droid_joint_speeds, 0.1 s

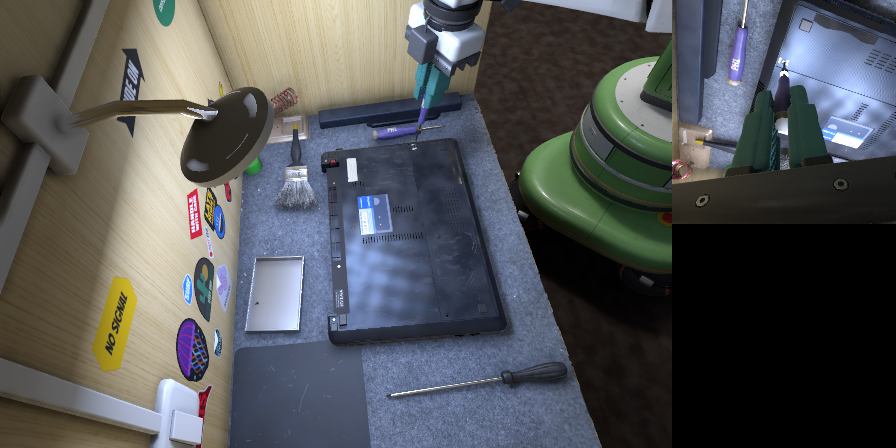R joints -10 99 101 109 -90 -72 -82, 646 -310 898, 7 -10 -99, 29 95 -8, 13. Torso joints 345. Camera 1089 -46 1353, -34 -42 -84, -65 75 -11

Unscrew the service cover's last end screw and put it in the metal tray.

[0.02, -0.03, 0.00, -0.05, -0.02, -0.05, -2.24, 0.96, 0.007]
